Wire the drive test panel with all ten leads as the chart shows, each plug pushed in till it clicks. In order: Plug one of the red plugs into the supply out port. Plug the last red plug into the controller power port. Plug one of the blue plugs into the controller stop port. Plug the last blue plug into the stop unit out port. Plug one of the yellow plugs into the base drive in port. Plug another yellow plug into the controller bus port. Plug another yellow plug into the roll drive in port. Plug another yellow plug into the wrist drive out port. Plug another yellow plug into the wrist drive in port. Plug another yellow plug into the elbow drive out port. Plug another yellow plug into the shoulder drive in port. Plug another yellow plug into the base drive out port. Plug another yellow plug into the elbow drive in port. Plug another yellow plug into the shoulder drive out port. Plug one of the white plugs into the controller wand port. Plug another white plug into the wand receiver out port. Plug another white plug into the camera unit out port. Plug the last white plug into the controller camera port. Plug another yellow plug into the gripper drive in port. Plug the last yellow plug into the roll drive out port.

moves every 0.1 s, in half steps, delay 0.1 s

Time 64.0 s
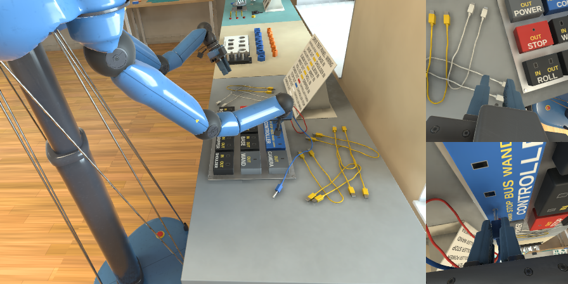C537 R553684524505575566400500507015e482630445 L504660604542587474451497413025e428625560

R500524500499500501500
R500530500
R500530500
R500534500496500501500
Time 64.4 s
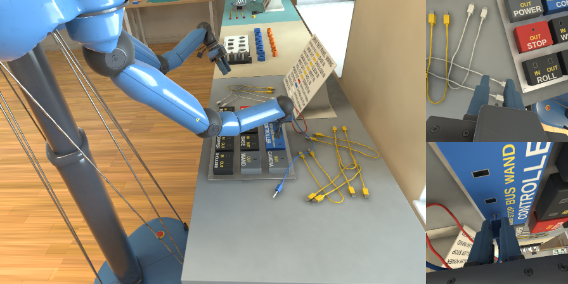C537 R553687524505574567400500507015e483629446 L503660603542587474451497413025e428625560

R500528500
hold
R500518500
hold
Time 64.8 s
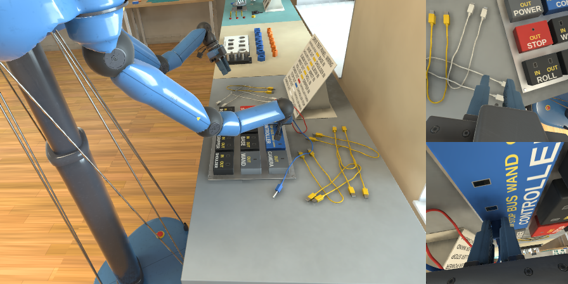C537 R553690524504575567400500507015e484629446 L503660603542587474451497413025e428625560

hold
R500508500
R500498500496500501510
R500496500499500501507
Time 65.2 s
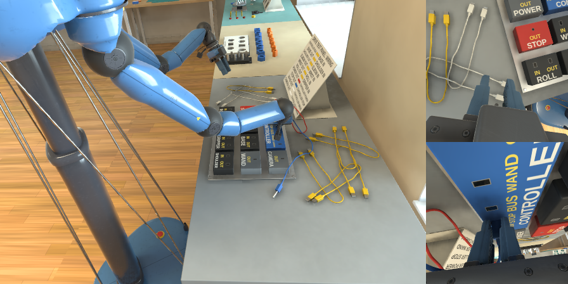C537 R553690525504575566400500507015e484629446 L503660604542587474451497413025e428625560

hold
hold
hold
hold
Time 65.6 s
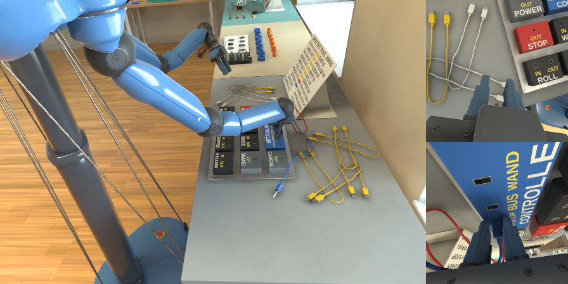C537 R553689524504575566400499507022e483629446 L504660604542587474451497413025e428625560

hold
hold
hold
R498486490500500500538
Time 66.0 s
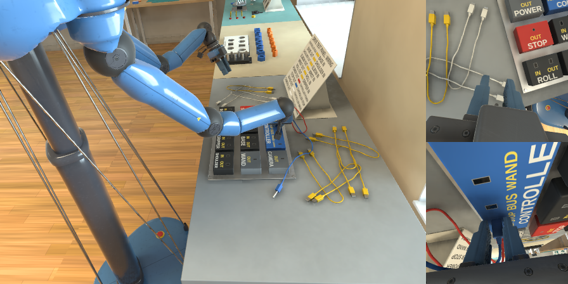C537 R553689525504575566400499507022e483629446 L504660604542587474451497413025e428625560

R498470479
R498446470
R497428466497500500500
R495428470493498499500
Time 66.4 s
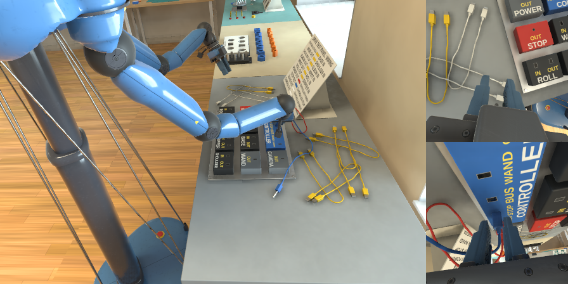C537 R553682520504575566400499507022e481632443 L504660604542587474451497413025e428625560

R494440475487494496500
R488464463473490490500
R482486444456484485500
R477496427443482481500
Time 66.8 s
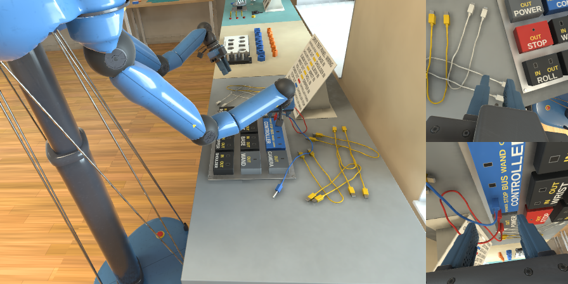C537 R552670513505582556400504503060e479633442 L504660604542587474451497413025e428625560

R474498418436482479500
R472498414435482481500
R474498413433484482500
R474498413433486482500
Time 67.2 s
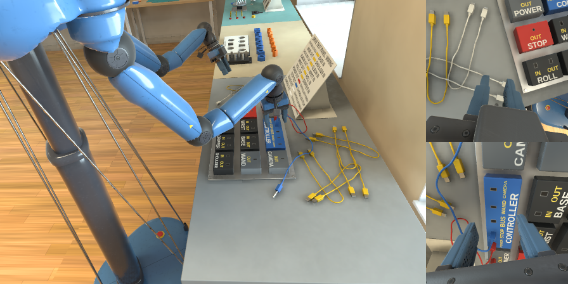C537 R546669495513598516402516485060e474635444 L504660604542587474451497413025e428625560

R472498414433488482500
R472498414433492482500
R475498414435496481500
R474498413436500482500
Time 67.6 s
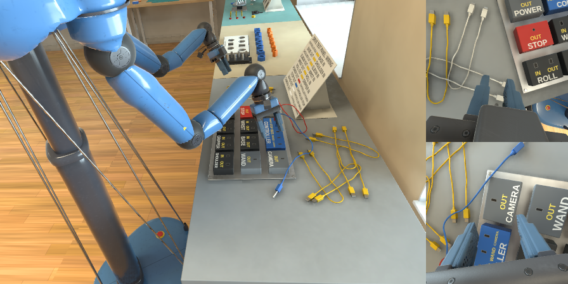C537 R540669476527591470407517468060e466639445 L504660604542587474451497413025e428625560

R474496415439502482500
R477496424446502481500
R481498437456504485500
R487500459470504490500
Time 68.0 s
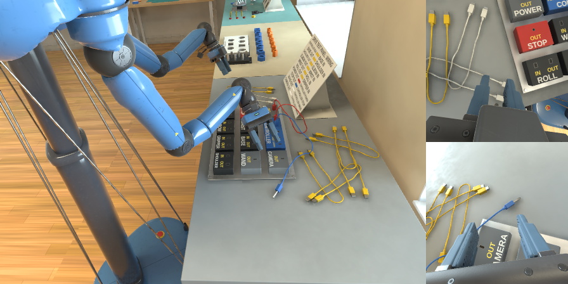C537 R534668458537565434408514462060e457643441 L504660604542587474451497413025e428625560

R493500479484502493500
R497500492494500497500
hold
hold
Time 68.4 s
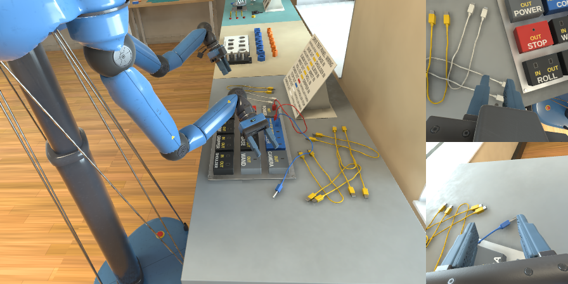C537 R533668452539553425408513462060e455644439 L504660604542587474451497413025e428625560

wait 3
L497498500
hold
R500498500
L500500500
R500500500500500500470
R501502499501502499500
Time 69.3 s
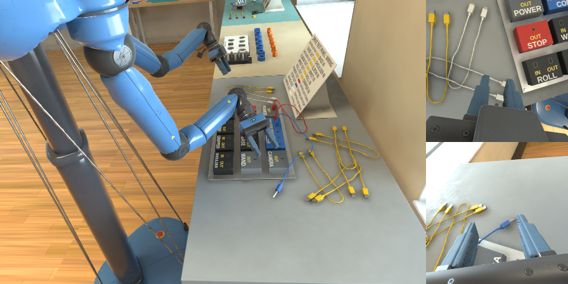C537 R533668452539553425409513462060e455644439 L503660604542587474451497413025e427625560

R504504496506506500500
R511508491516514498500
R520516488524524495500
R527522484532534493500
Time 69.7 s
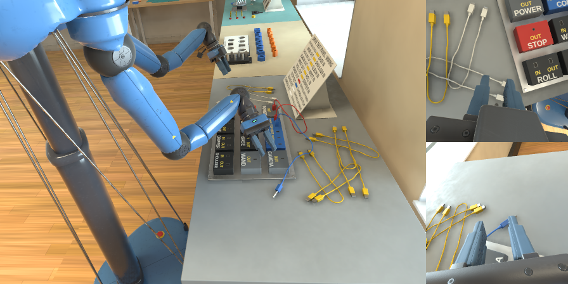C537 R534669451535557426407516468030e456643439 L503660604542587474451497413025e427625560

R531526480537540491500
R532526478537544491500
R531526480537544491500
R528522483532540493500
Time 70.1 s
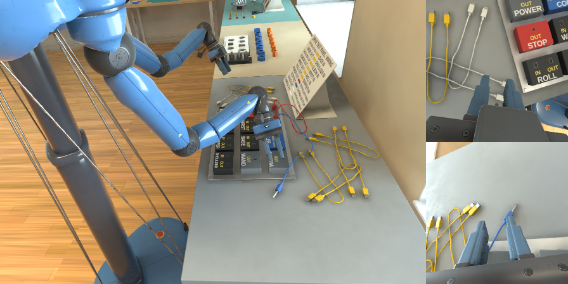C537 R540675447519574435404526502030e465641439 L504660604542587474451497413025e427625560

R522516486525532494500
R511510491514520497500
R506504497507510499500
hold
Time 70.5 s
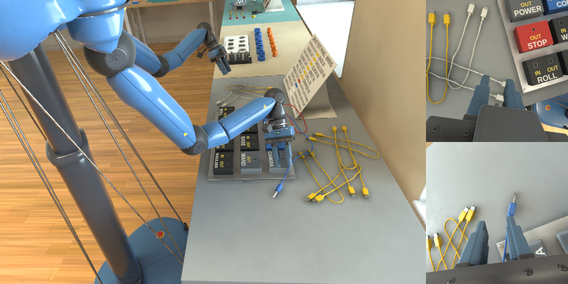C537 R545679444507585447409527532030e471638437 L504660604542587474451497413025e427625560

R500500500
R499500499500500500500
hold
hold
R499504499499500501500
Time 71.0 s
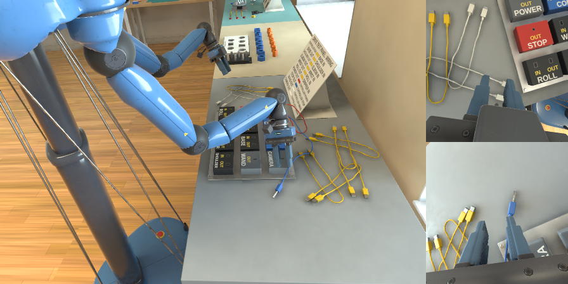C537 R546679444507585448410527533030e471638437 L504660604542587474451497413025e427625560

R496510496496500507500
R490524487490500518500
R484540479485500527500
R480550475482502533500
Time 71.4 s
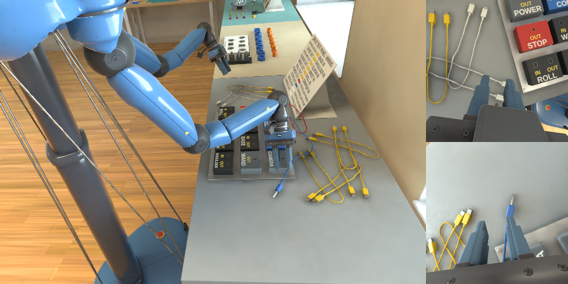C537 R544682442501583444408522532030e473637438 L503660604542587474451497413025e427625560

R480552472482502536500
R484544476486500528500
R488534483490500518500
R493526490
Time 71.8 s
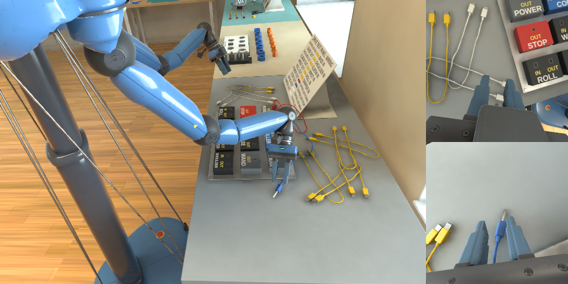C537 R540694436479572434405502531030e483631442 L504660604542587474451497413025e427625560

R496518496499500501470
R497510497
hold
hold
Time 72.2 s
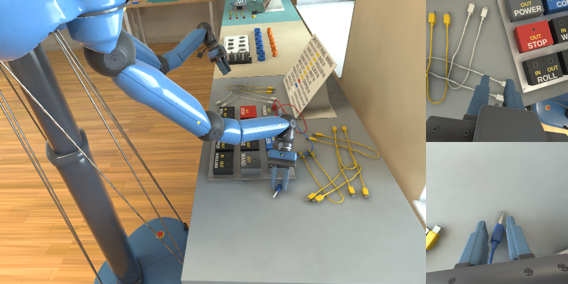C537 R539697435478570432405500531030e484630442 L503660604542587474451497413025e427625560

hold
hold
hold
hold
R500480500504494490500
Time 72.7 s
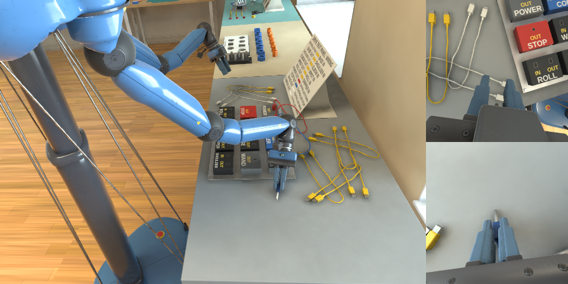C537 R539698435478571433405500531012e484630442 L504660604542587474451497413025e427625560

R501460501510486482500
R497446509512482476500
R495434520512480470500
R493442544515484470500
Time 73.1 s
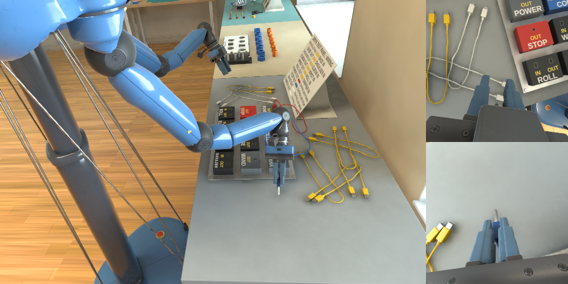C537 R540690436493577436403510523012e473638437 L504660604542587474451497413025e428625560

R492462579520492474500
R491476606522498477500
R490478622525502477500
R489478626528504480500
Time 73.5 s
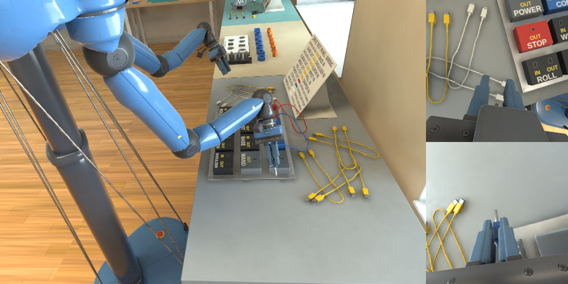C537 R538680456516585450406529519012e464641440 L503660604542587474451497413025e427625560

R489476626531504483500
R489476626532504484500
R489476629535506487500
R489476629537506488500
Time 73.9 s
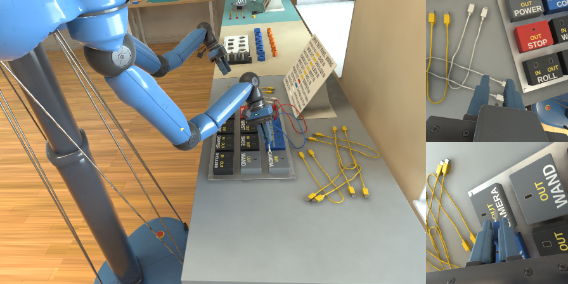C537 R536675480526591466411536528012e464639446 L504660604542587474451497413025e428625560

R489476629537506491500
R489476629537508494500
R489476626535508495500
R489476626537508497500
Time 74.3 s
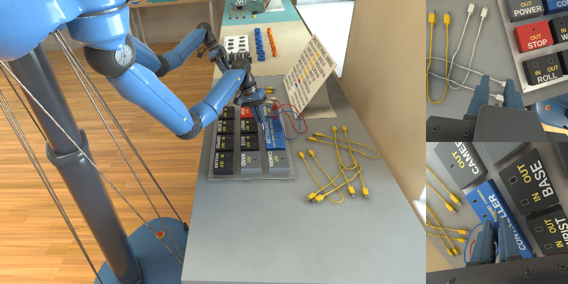C537 R533670509531594490416533543012e465635455 L504660604542587474451497413025e427625560

R489476629538510501500
R489476629538510504500
R489476626538510507500
R490488616535508510500
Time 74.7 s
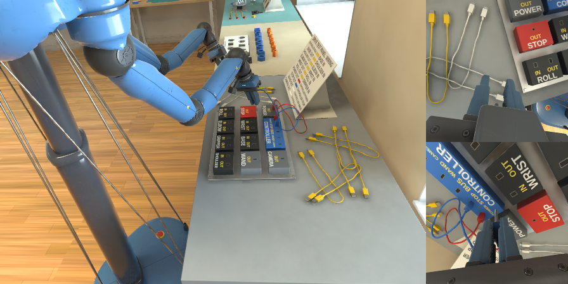C537 R531665537532594513420520556012e468628466 L504660604542587474451497413025e427625560

R491508598530506510500
R494538569521506507500
R499566535
R500568511504500501500
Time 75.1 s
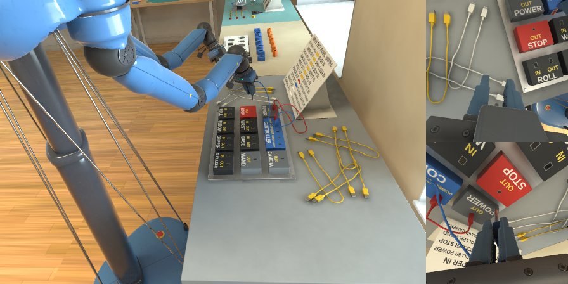C537 R529668559527591531422502563012e470620473 L504660604542587474451497413025e427625560

R500546503
R501526499
hold
hold
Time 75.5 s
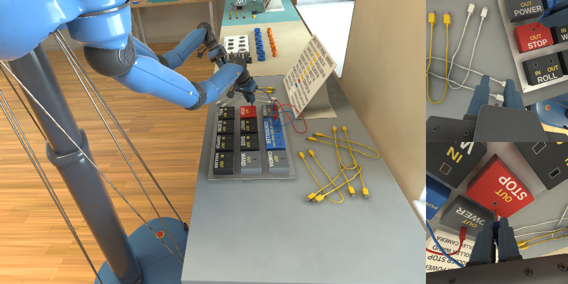C537 R529679561527591533422500563012e470620474 L504660604542587474451497413025e427625560

hold
R500508497
R500518497501500501500
R499518499
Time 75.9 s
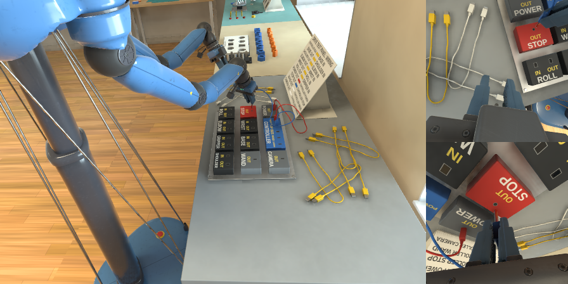C537 R529679560527591532422500563012e471620474 L503660604542587474451497413025e427625560

R500514500
R500514500
R500514500
R499512499
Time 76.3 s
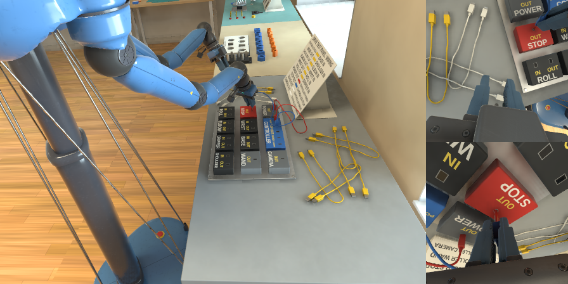C537 R529683561526591533422499563012e471619474 L504660604542587474451497413025e427625560

hold
R500502497
hold
hold
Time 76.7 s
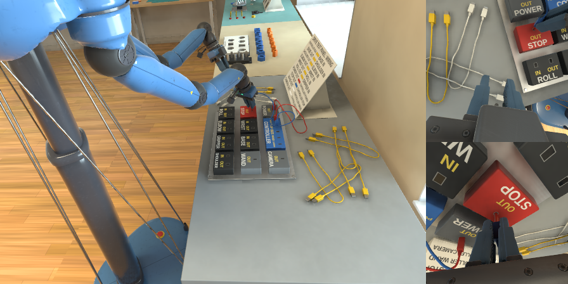C537 R529685561526591533422499563012e471619474 L504660604542587474451497413025e427625560

R499502499
R499506499
R499512499
R500520497
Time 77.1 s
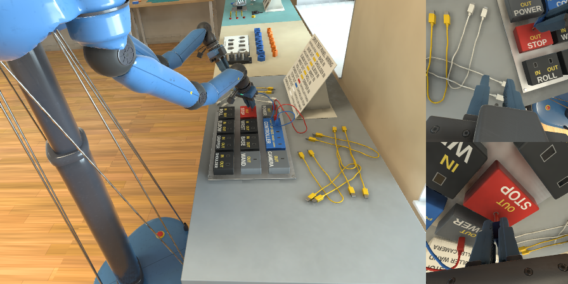C537 R529685561527590534422499563012e471619474 L503660604542587474451497413025e427625560

R501530499496500501500
R501536499
R501544499
R501550499
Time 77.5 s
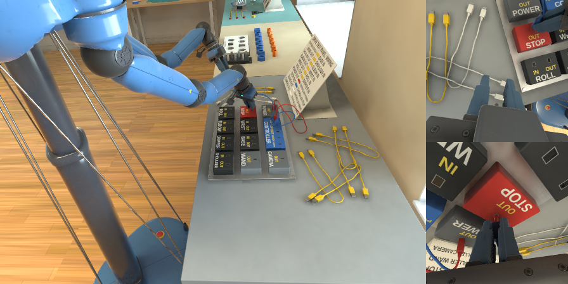C537 R529686560528590534422500563012e471618475 L503659603542587474451498413025e427625560

R501548499494500506500
R501548499
hold
hold
R501544499496500504500
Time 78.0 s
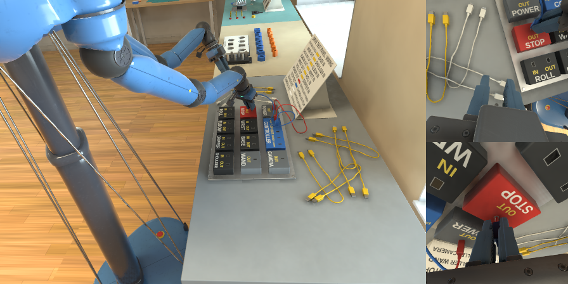C537 R529687560528590534422500563012e472617476 L502659603542587474451498413025e427625560

R501538499497500503500
R501530499501500499500
R500516497507500496500
R500508497507500496500
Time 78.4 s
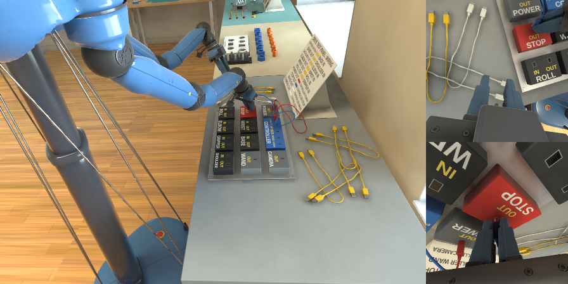C537 R529688560530588536423500563012e470621473 L503659603542587474451498413025e427626560

R500498500504500496500
R500496500503500497500
hold
hold
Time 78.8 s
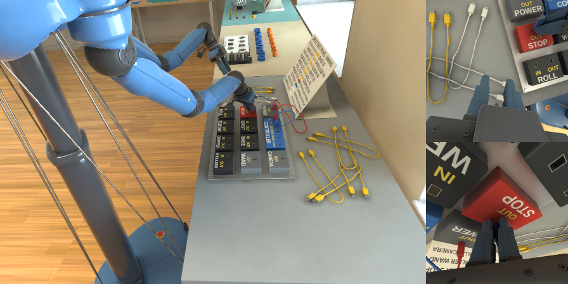C537 R529689560531587539422500563012e468624470 L504660604542587474451497413025e428626560

R500500500
R500504500501500499500
R501514499500500500500
R501524499
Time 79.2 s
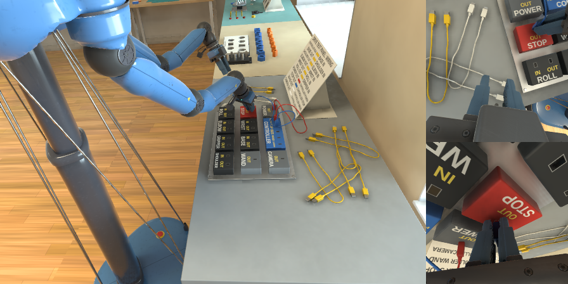C537 R529689560531587539422500563012e468624471 L503660604542587474451497413025e428625560

R501528499
R501530499499500501500
R501530499
R500522497
